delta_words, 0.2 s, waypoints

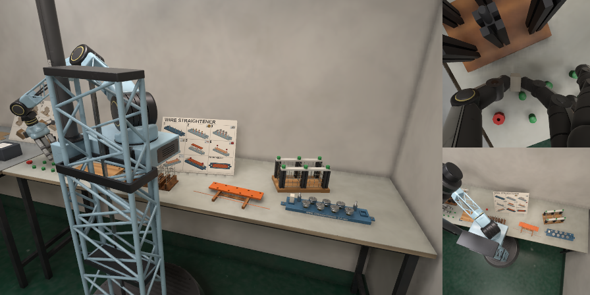R -977 589 1430, 18 96 21, 73 1 -68, 12, tips 0 -20 175, 30 104 172, 0 15 177, -30 105 171. Base. Camera 653, 1 36 93, 100 -2 0

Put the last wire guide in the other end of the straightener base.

R right 0 cw 1 close 12t500513495i500493503m500481492r500492504 B500500500
